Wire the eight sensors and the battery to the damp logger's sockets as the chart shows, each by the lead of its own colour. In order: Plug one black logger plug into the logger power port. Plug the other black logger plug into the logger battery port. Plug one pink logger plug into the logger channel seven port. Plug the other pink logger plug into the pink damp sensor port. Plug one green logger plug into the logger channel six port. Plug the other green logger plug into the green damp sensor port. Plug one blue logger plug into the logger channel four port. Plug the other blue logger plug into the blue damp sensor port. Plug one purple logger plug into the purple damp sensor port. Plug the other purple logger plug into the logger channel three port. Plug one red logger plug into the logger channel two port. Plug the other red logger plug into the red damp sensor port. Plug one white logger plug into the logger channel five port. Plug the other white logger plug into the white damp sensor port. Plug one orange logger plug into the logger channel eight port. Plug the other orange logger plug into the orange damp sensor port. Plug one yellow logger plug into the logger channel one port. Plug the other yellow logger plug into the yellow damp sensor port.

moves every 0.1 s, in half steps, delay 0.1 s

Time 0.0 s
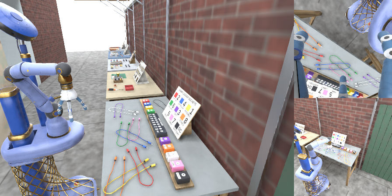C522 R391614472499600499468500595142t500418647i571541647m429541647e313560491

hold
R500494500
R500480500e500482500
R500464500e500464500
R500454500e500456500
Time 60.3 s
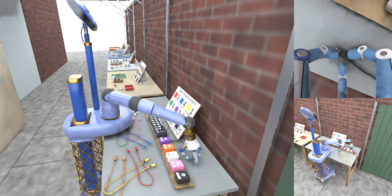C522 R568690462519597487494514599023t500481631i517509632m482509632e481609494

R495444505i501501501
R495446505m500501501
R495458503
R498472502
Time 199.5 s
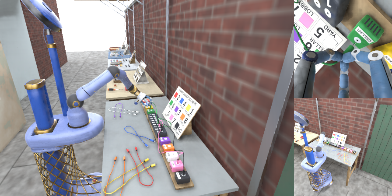C522 R505667616575564483492534594000t500492634i506504630m493507634e435577567

R490414466e476440455
R488390457t500512491i490494492m515488486e464428444
R487374451t500513490i489493490m516487484e450420442
R487370449t500514489i487492489m518486483e440422440
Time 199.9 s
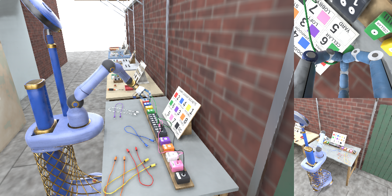C522 R503648609575564483492534594000t500492634i506504630m493507634e430566559

R490368445t500515488i486492488m518486481e434428440
R493370444e431438446
R497368442
R505370440
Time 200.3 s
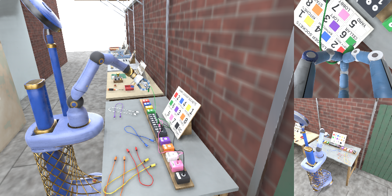C522 R501620597575564483492534594000t500492634i506504630m493507634e416550546

R510368439
R512372437
R514372436
R514376436
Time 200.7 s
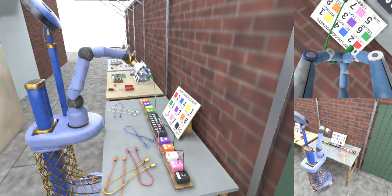C522 R504588581574564483492534594000t500492634i506504630m493507634e399541536

R511380435500500500500t500512491i490494492m514488486
R498398436500500502500t500511492i491494493m514489487
R480426445497500507500t500512491i490494492m515488486
R459474461493500515500t500511492i491494493m514489487
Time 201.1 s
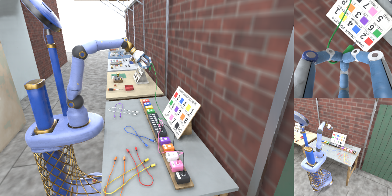C522 R503567568573567482491534593000t500492634i506504630m493507634e391538534

R441522480492500523500t500513490i489493491m516488485
R427566500488500530500t500514489i488492489m517487483
R424596516488500532500t500515488i486492488m518486481
R428612527488502528500
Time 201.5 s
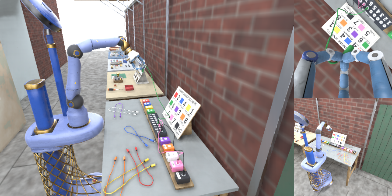C522 R488579567559578477483539591000t500492634i506504630m493507634e385537535

R429616531490502522500
R434616534492500511500
R442616538496500499500
R450610539505500485500
